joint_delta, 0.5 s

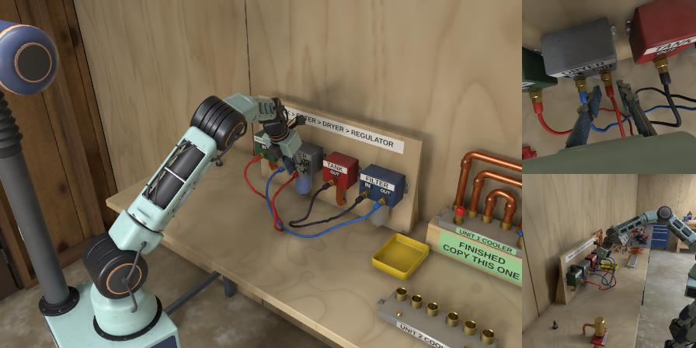R joints 2 46 37 77 -43 43 32, 698 229 166, 42 10 -90, 24 -97 0, 37. Torso joints 393. Base. Camera -163 -827 992, 48 70 -52, 81 -59 -4

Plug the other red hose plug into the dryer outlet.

R504487503512504501501524
